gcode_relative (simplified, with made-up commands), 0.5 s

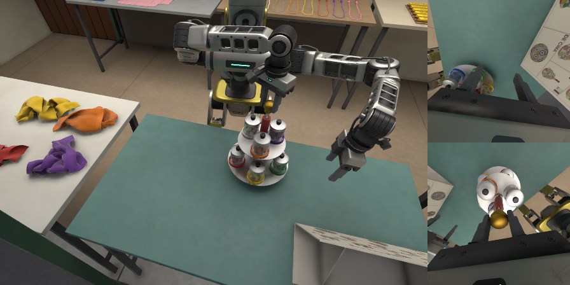R 368 116 335, 0 0 -100, -61 -79 0, 37. L 480 337 202, -1 -17 -99, 100 -3 -1, 68. Base. Camera 967 53 832, -64 -13 -76, -18 98 -2

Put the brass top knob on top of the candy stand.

T1 G91 G1 X0.9 Y-1.0 Z-11.9 A0.0 B0.0 C0.0 S27.8
